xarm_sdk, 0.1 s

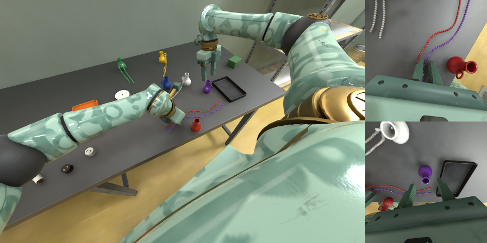R 480 -468 99, -20 -1 -98, 9 -100 -1, 54. L 410 -232 33, 7 -47 -88, -99 -15 1, 15. Camera 159 -45 472, 43 -35 -83, -63 -78 0
right.set_servo_cartesian([480.4, -468.4, 99.3, -179.6, 11.7, 5.4])
right.set_gripper_position(420)
left.set_servo_cartesian([410.4, -232.4, 32.5, 179.7, -28.3, -80.9])
left.set_gripper_position(114)

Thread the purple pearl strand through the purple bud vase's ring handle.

right.set_servo_cartesian([475.2, -467.9, 78.7, -179.6, 11.6, 5.5])
left.set_servo_cartesian([412.3, -232.4, 17.9, 179.9, -28.8, -81.5])
